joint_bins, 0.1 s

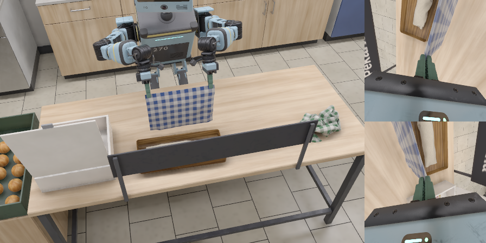R joints 138 27 -84 70 83 -90 -47, 677 -191 279, 41 1 -91, 91 -1 41, 2. L joints 140 18 -89 66 86 -88 -43, 679 122 277, 41 0 -91, -91 1 -41, 3. Torso joints 363. Base. Camera 1965 -249 1386, -69 12 -71, 20 98 -3

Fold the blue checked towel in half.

128 127 128 127 127 128 128 3 128 128 128 128 127 129 128 11 128 128 128 128
